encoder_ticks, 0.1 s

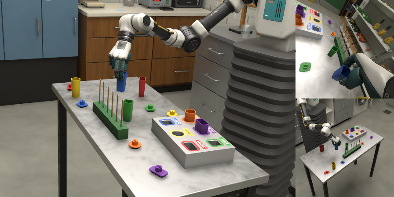R joints 31 28 82 45 -81 -30, 564 -373 139, 1 -1 -100, 88 47 0, 29, tips 15 24 124, 23 68 126, 6 69 125, -10 43 56, -22 42 51. Torso joints 459. Base. Camera 1623 740 641, -69 -63 -36, -69 72 7
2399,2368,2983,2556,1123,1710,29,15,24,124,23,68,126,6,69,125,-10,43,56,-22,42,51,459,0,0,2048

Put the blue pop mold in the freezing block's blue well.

2423,2297,3008,2523,1066,1680,14,16,41,120,22,59,123,6,60,122,-10,44,56,-22,42,51,459,0,0,2048
